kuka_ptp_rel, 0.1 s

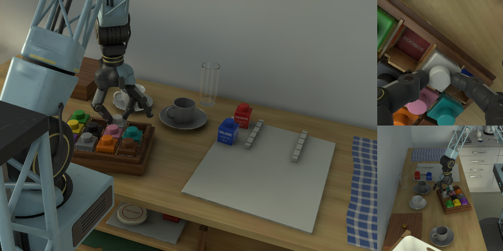R joints 6 32 24 122 -31 31 80, 595 127 95, 4 -3 -100, 79 -62 5, 29, tips 0 -28 175, 30 94 176, 0 25 177, -30 94 177. Torso joints 583. Base. Camera -494 -529 849, 79 31 -53, 40 -91 7

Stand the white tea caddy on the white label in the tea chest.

PTP_REL {A1 0.59, A2 -0.70, A3 0.55, A4 -0.17, A5 0.74, A6 0.82, A7 -0.83}
GRIP(33.4)
